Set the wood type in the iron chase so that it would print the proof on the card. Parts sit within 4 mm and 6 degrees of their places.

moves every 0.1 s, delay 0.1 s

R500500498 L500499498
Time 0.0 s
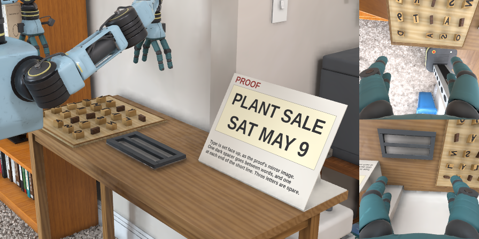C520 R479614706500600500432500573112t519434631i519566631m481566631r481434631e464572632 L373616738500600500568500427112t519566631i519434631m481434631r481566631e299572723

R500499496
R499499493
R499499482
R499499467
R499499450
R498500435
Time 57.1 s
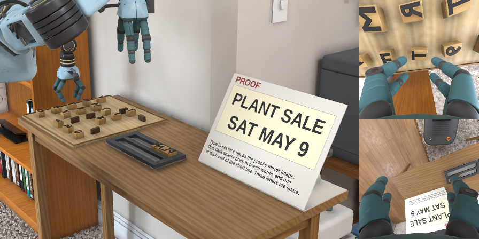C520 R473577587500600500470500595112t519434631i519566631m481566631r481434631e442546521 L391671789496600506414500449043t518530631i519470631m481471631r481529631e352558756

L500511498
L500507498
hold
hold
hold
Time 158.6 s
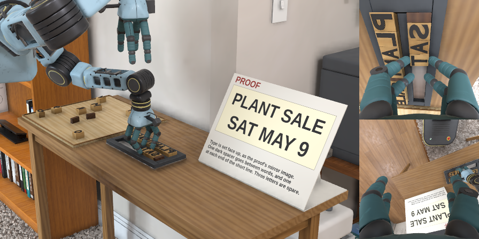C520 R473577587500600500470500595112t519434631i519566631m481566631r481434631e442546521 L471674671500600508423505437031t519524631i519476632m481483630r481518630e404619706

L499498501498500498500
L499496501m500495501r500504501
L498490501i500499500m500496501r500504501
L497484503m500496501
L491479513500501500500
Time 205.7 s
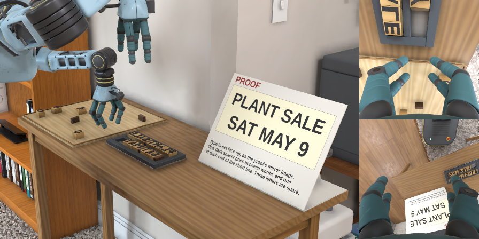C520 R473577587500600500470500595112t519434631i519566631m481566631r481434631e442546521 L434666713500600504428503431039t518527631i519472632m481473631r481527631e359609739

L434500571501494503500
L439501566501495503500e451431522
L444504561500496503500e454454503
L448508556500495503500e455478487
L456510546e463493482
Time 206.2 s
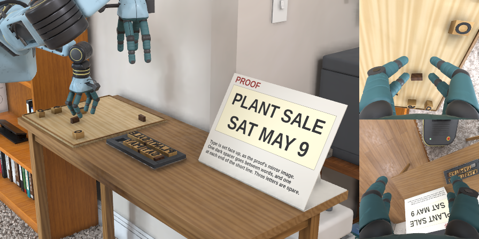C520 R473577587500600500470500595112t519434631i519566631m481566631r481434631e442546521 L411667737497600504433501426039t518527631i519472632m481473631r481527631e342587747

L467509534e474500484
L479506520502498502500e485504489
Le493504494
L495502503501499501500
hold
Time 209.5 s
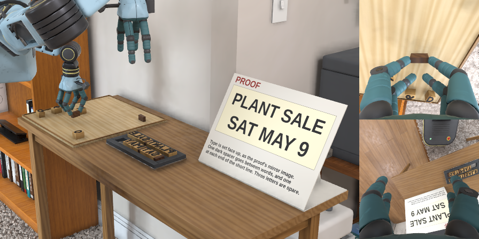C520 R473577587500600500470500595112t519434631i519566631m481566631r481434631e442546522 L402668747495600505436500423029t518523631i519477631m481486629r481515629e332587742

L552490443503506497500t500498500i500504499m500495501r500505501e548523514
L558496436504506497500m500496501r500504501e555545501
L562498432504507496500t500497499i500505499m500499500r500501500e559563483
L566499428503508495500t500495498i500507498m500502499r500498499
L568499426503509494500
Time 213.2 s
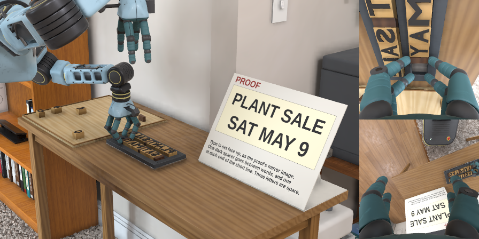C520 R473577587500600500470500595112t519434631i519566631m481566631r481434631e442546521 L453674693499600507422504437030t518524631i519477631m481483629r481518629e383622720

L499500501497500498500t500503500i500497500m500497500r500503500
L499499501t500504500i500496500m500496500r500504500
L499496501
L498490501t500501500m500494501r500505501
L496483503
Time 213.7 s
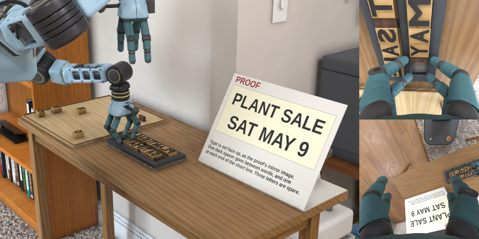C520 R473577587500600500470500595112t519434631i519566631m481566631r481434631e442546521 L453674693501600504422504437038t518527631i519473632m481479630r481522629e382622721

L489478511m500495501r500504501
L481477522r500503501
L467483537500499501500m500497501
L456490550500498501500e455479537
L447496559r500501500
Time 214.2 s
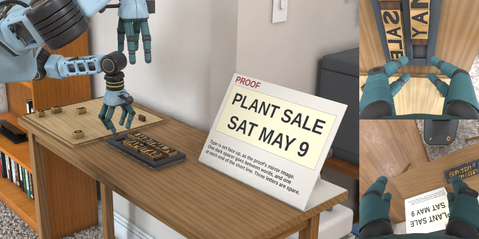C520 R473577587500600500470500595112t519434631i519566631m481566631r481434631e442546521 L445666702501600504423503436039t518527631i519472632m481473631r481526631e373618729

L443498564501497502500
L441499565r500501500
L441499566501497502500
L441499566501497502500
L441498565e452428525
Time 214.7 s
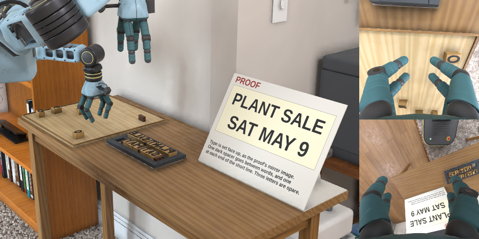C520 R473577587500600500470500595112t519434631i519566631m481566631r481434631e442546521 L424666725500600504425503433039t518527631i519472632m481473631r481527631e354604741

L443498564500498502500e453443509
L444498563e449472486
L443498565501498502500e447504464
L439499567e451524450
L436501568502497503500e462532448
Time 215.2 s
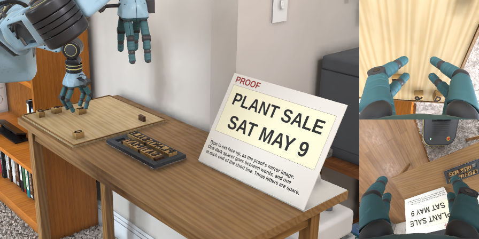C520 R473577587500600500470500595112t519434631i519566631m481566631r481434631e442546521 L401665752499600504427502432039t518527631i519472632m481473631r481527631e329589739

L436505565502497503500e476532454
L441510559501497503500e487523469
L448514551501497503500e494513483
L461513537
L474511524
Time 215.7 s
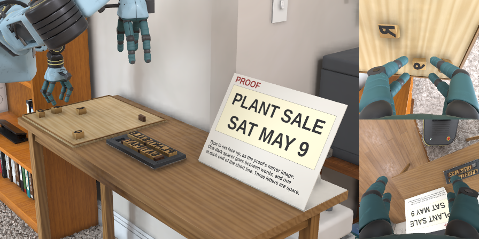C520 R473577587500600500470500595112t519434631i519566631m481566631r481434631e442546522 L380668775496600504429501429039t518527631i519472632m481473631r481527631e323596727

hold
L493504504
hold
hold
L499500499
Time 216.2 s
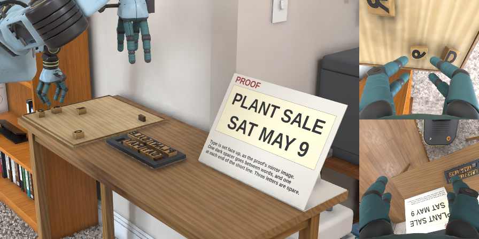C520 R473577587500600500470500595112t519434631i519566631m481566631r481434631e442546522 L376670778495600505430500429039t518527631i519472632m481473631r481527631e323597727

hold
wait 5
L501506498t500502500i500498500m500498500r500502500
L503512497500499500500
L503514497
L502512498
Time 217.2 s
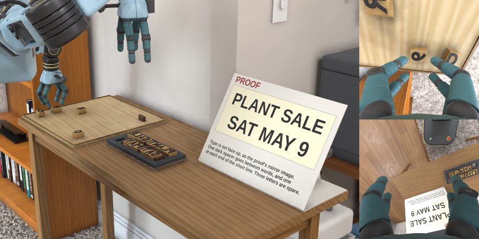C520 R473577587500600500470500595112t519434631i519566631m481566631r481434631e442546522 L377673778495600505430500429042t518529631i519471632m481471631r481529631e324598727

L500507499500500500500m500499500
L499504499
L499501499
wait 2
Lt500495500i500506500m500505500r500496500
hold
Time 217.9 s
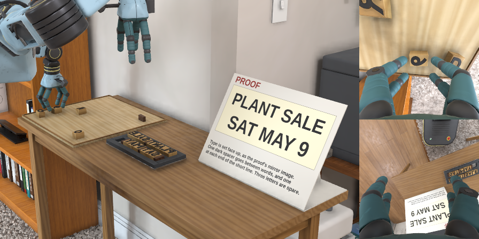C520 R473577587500600500470500595112t519434631i519566631m481566631r481434631e442546522 L377674777495600505430500429042t518529631i519471632m481471631r481529631e324598727

Lt500495500i500506500m500505500r500495500
Lt500496500i500504500m500505500r500496500
Lt500498500i500505499m500504499
Lt500495498i500510497m500508497r500493498
Lt500492497i500514495m500512496r500489497
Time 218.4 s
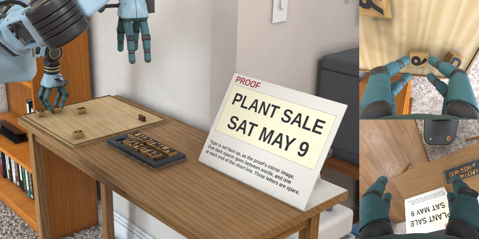C520 R473577587500600500470500595112t519434631i519566631m481566631r481434631e442546522 L377674777495600505430500429031t518524631i519476632m481478631r481523631e324598727

Li500513496m500510497
Lt500491498i500514496m500507498r500493498
Lt500492498i500513496
L500496499t500493499i500512497m500500501r500500501
L500490499t500494499i500510497m500497501r500503501
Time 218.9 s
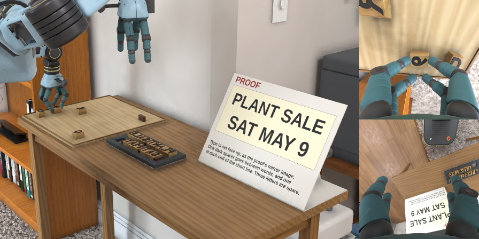C520 R473577587500600500470500595112t519434631i519566631m481566631r481434631e442546522 L377674777495600505430500429029t518523630i519478631m481489627r481513628e324598727

L502481496t500495499i500508498m500496502r500504501
L507471490t500496499i500507498m500495501r500505501
L518470478501501499500i500505499m500495502r500505502e498506491
L532477462501502499500t500497499m500496501r500504501e503513490
L546487447502502498500t500495499i500507498m500499500r500501500
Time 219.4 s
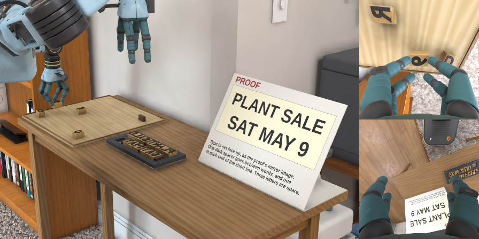C520 R473577587500600500470500595112t519434631i519566631m481566631r481434631e442546522 L381666774496600505430501429030t518523631i519477631m481483630r481518630e323599725

L556494436502503497500i500508498m500501500r500499500
L562497429502503497500t500494499i500509498m500502499r500497499
L564498426502503496500i500510497m500503499e527515513
L565499425502503496500
L564499425502503496500t500495499i500508498m500500501r500501500
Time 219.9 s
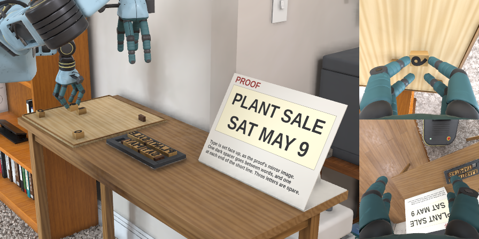C520 R473577587500600500470500595112t519434631i519566631m481566631r481434631e442546522 L400664752498600509427505431029t518523631i519477631m481484629r481517629e328604725

L564499425502503496500t500496499m500498501
L564499425502503496500i500506499r500502501
L564499425502504496500t500497499m500498500r500502501
L565501425502504495500i500506499m500498500r500502501
L563503428502504495500
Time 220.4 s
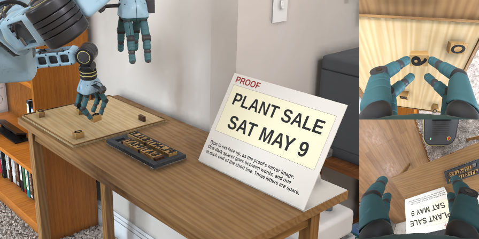C520 R473577587500600500470500595112t519434631i519566631m481566631r481434631e442546522 L425664724502599513425510434030t518523631i519477631m481483630r481518630e349616727

L558506433t500496499
L547507445501503497500t500495499i500508498m500501500r500499499
L532507461i500509498m500502500r500498499
L518505477500502498500m500503499
L508503489
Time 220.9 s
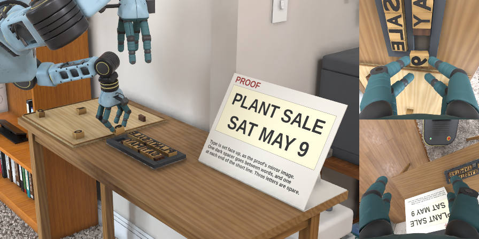C520 R473577587500600500470500595112t519434631i519566631m481566631r481434631e442546521 L447667700506599515423514437030t518523631i519477631m481483630r481518630e372626716

L503501496i500508498m500501500
Li500507498m500499500
Lr500501500
L499500500500500499500t500496499
Lm500499500
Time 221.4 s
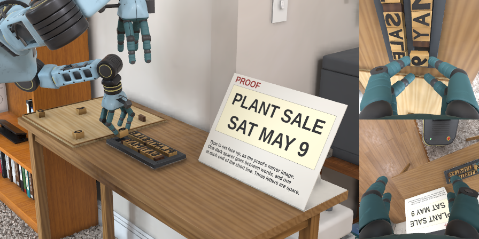C520 R473577587500600500470500595112t519434631i519566631m481566631r481434631e442546521 L449667697507599515423515438030t518523631i519477631m481483629r481518629e374626714

hold
Lt500495499i500508498m500501500r500499500
hold
Li500509498
L499500502
Li500508498
Li500507498m500499500r500501500
Lt500496499
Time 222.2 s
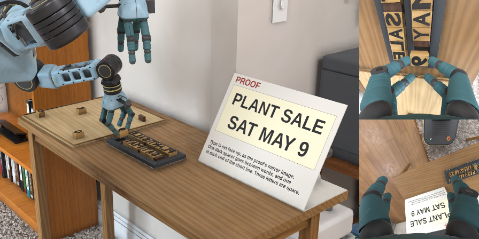C520 R473577587500600500470500595112t519434631i519566631m481566631r481434631e442546521 L449668698508599515423516438030t518523631i519477632m481484629r481517629e373626714

Li500506498
Lm500499500
Lt500495499i500507498
L499500500i500509498m500501500r500499500
L500504499t500494499m500502500r500498500
L500509499500499500500
L501512499
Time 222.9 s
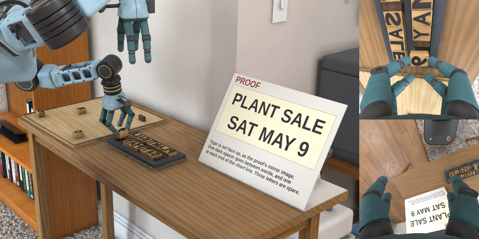C520 R473577587500600500470500595112t519434631i519566631m481566631r481434631e442546521 L449668698508599515423516438029t518523631i519477631m481484629r481517629e373626714

L500512499t500496499i500508498m500499500r500501500
L498509497t500497499i500506498m500497500r500503500
L496506497499500500500i500505499m500496501r500504501
L497506499496500504500t500498499i500504499m500496501r500504501
L500507501493500508500t500496499i500507498m500500501r500500501
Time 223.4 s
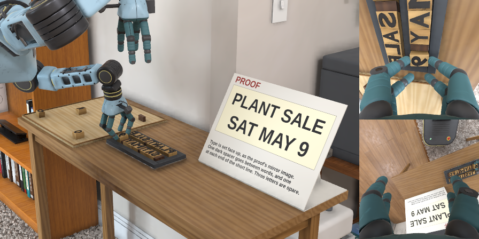C520 R473577587500600500470500595112t519434631i519566631m481566631r481434631e442546521 L449672697507599515423515437030t518523631i519477631m481481630r481520630e373627713

L503506501493500508500t500495498i500509497m500503499r500497499
L504504499t500494498i500512496m500506498r500494498
Lt500494499i500512497
Li500511497m500503499r500497499
hold
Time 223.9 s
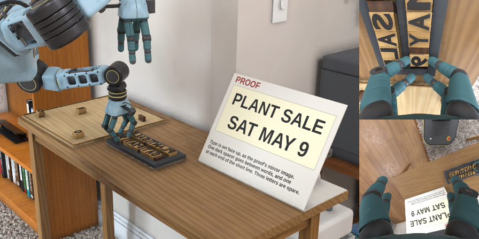C520 R473577587500600500470500595112t519434631i519566631m481566631r481434631e442546521 L450674697500600508423505437029t518523631i519477631m481486629r481515629e376627712

Li500510497r500501500
Lt500495499i500508498m500498501r500502501
Lt500496499i500507498m500497501r500503501
Lt500497499i500505499
Lt500499500i500502500m500500499r500500499
L499500501499500499500t500501500i500499500m500501499
L499500501498500498500t500503500i500497500m500499500r500502500
L499500501497500498500t500504500i500496500m500496500r500504500
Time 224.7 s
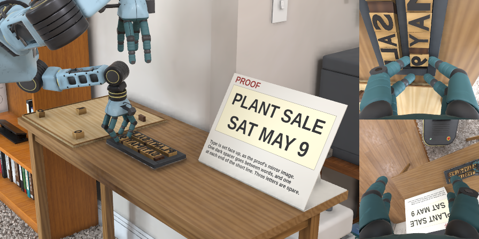C520 R473577587500600500470500595112t519434631i519566631m481566631r481434631e442546521 L450674697500600508423505437031t518524631i519476631m481485629r481517629e376627712

L499498501498500498500
L499496500t500501500m500493501r500505501
L499490501499499499500m500493502r500506502
L499484504500497500500m500493502r500506502
L501478514500490500500
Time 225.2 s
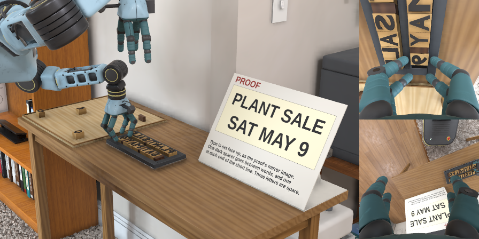C520 R473577587500600500470500595112t519434631i519566631m481566631r481434631e442546521 L450672697502600506423505436038t518527631i519473631m481477630r481523630e375626713

L503477526500480501500m500496501r500503501
L506482543499465502500
L509490557499453502500
L512496568499444502500
L514499574499439502500
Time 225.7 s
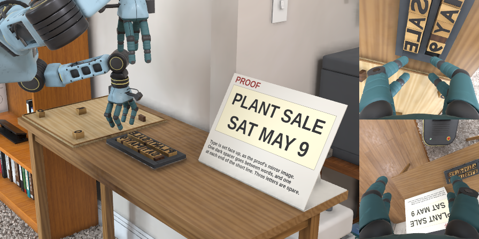C520 R473577587500600500470500595112t519434631i519566631m481566631r481434631e442546521 L452666710499600505452503412038t518527631i519473631m481473631r481527631e379626713

L516501576499437502500
L516503576499437502500
L516507570498442502500
L515510562499449501500
L512511545499462500500
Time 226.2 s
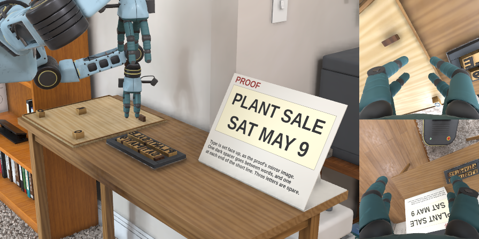C520 R473577587500600500470500595112t519434631i519566631m481566631r481434631e442546521 L458667739493600498531500405038t518527631i519473631m481473631r481527631e392622714

L508508529501475500500
L503505515501487499500
L501502507
hold
hold
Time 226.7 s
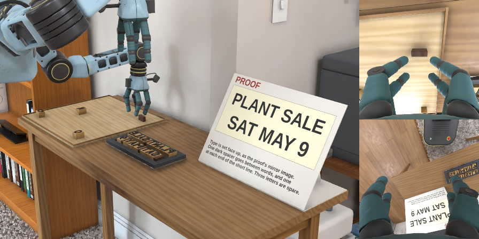C520 R473577587500600500470500595112t519434631i519566631m481566631r481434631e442546521 L461670748494600495557499418038t518527631i519473631m481473631r481527631e396620716

hold
L501507501500499500500t500502500i500498500m500498500r500503500
L502513501
L502516501m500498500
L501514500
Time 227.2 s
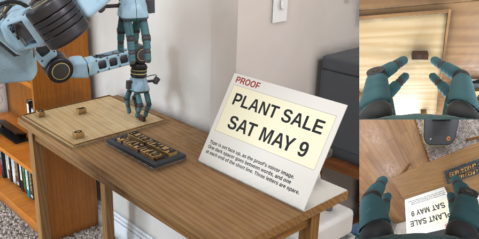C520 R473577587500600500470500595112t519434631i519566631m481566631r481434631e442546521 L462672749494600495557500418041t518529631i519471631m481471631r481529631e397619716

hold
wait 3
L499500500
hold
Lt500495500i500505500m500505500r500495500
hold
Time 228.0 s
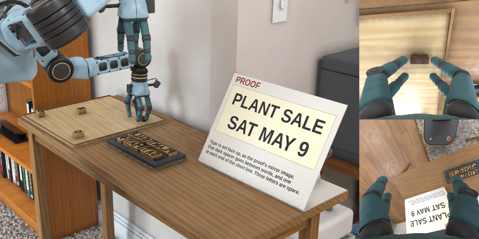C520 R473577587500600500470500595112t519434631i519566631m481566631r481434631e442546521 L462675749494600496558500418042t518529631i519471631m481471631r481529631e397619715

Lt500495500i500506500m500505500r500495500
Lt500499500i500502500m500502500r500498500
Lt500496499i500506499m500506499r500494499
Lt500493498i500511497m500510497r500490497
Lt500491497i500514495m500513496r500487496
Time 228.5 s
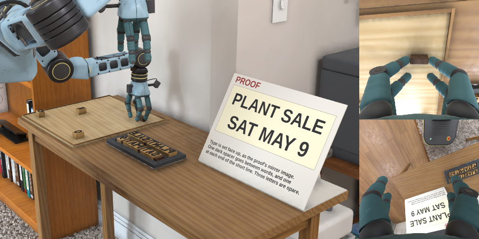C520 R473577587500600500470500595112t519434631i519566631m481566631r481434631e442546521 L462675749494600496558500418030t518523631i519477631m481480630r481521630e397619715

Lt500492498i500513496
L499498500t500491498i500514496r500494498
L499493500t500492498i500512497m500501500r500498500
L498485499501501500500t500493499i500510497m500498501r500501501
L497474495501505500500t500494499i500509498m500497502r500504502e495500504
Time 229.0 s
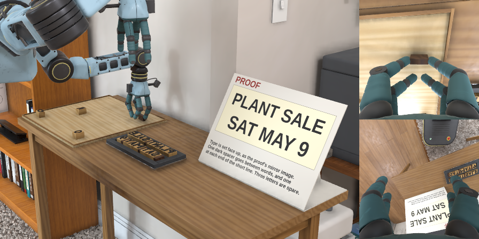C520 R473577587500600500470500595112t519434631i519566631m481566631r481434631e442546521 L462674749494600496557500418029t518522631i519477631m481488628r481512628e397619715

L494466488501510500500t500496499i500508498m500496502r500505502
L489471476502522500500i500506499m500495502r500505502
L483481463503533500500t500497499i500505499m500495501r500505501
L479491451505544500500t500498500i500504499m500495501r500505501
L477497444505551500500
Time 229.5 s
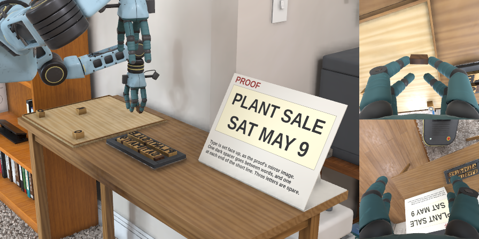C520 R473577587500600500470500595112t519434631i519566631m481566631r481434631e442546521 L459665741495600501536503407030t518523631i519476631m481483630r481518630e392621715

L476499440505554499500t500496499i500506498m500499500r500500499
L476501439505556498500t500495499i500508498m500503499r500497499
L477502439504556497500t500494499r500496499
L478505439503556497500i500509498m500504499e465500509
L481509443502552497500
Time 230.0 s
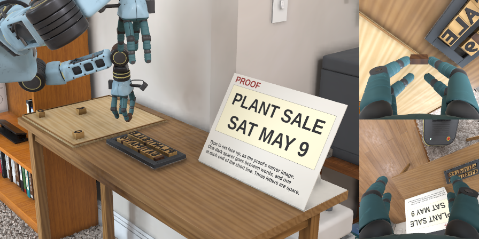C520 R473577587500600500470500595112t519434631i519566631m481566631r481434631e442546521 L451664719502599511466512407030t518523631i519477631m481483629r481517629e376626714

L483512449501546497500t500495499i500508498m500501500r500500501
L488512462500534497500t500497499i500506499m500498501r500502501
L491509475500523498500i500504499m500496501r500503501
L495505487t500498499m500496501r500504500
Li500503500m500496501
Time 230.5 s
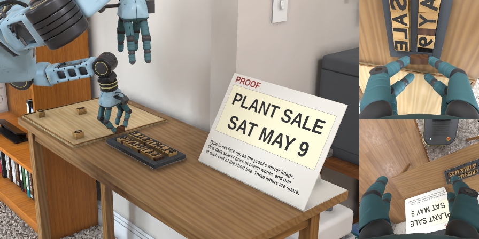C520 R473577587500600500470500595112t519434631i519566631m481566631r481434631e442546521 L446668703511599511425515435030t518523631i519476631m481482630r481518630e367625717

Li500504499r500502500
Lt500495499i500508498m500502499r500497499
L499500500499500500500t500494499i500511497m500506498r500494499
Lt500493499i500512497m500507498r500493499
Li500511497r500496499
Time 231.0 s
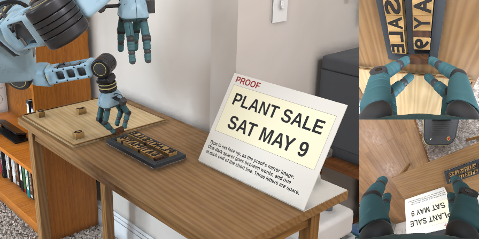C520 R473577587500600500470500595112t519434631i519566631m481566631r481434631e442546521 L446668702512599510424515437029t518523631i519477631m481484629r481516629e366625717

L499501500t500495499i500508498m500499500r500501500
L500504498501500500500t500497499i500506499m500496501r500504501
L502507496i500505499m500495501r500505501
L503509495502500499500t500498499i500504499m500495501r500505501
L503508495501500499500i500503499
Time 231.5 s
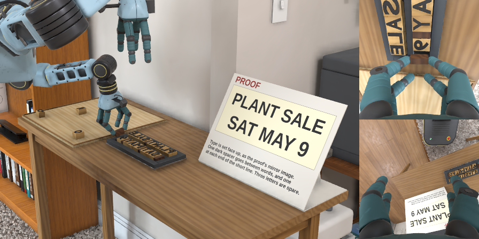C520 R473577587500600500470500595112t519434631i519566631m481566631r481434631e442546521 L446670701512599510424515437030t518523631i519477631m481482629r481518630e367625717

L502508497i500505499m500499501r500501501
L500507498t500494498i500509497m500504499r500496499
L497506498t500493498i500512496m500507498r500493498
L495505497i500512497
L497503498499500503500i500511497m500503499
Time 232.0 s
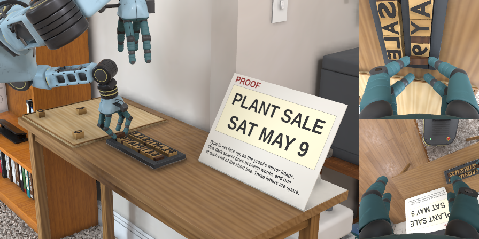C520 R473577587500600500470500595112t519434631i519566631m481566631r481434631e442546521 L447673700512599511424516437029t518523631i519477631m481484629r481516629e367626715

L499502499499500506500t500494499i500509498r500499500
L502502501498499509500t500495499i500509498m500498501r500502501
L503502501498499510500t500496499i500508498r500503501
L502502501498500508500t500497499i500507498m500496501r500504501
Lt500498500i500506499m500496501r500504501
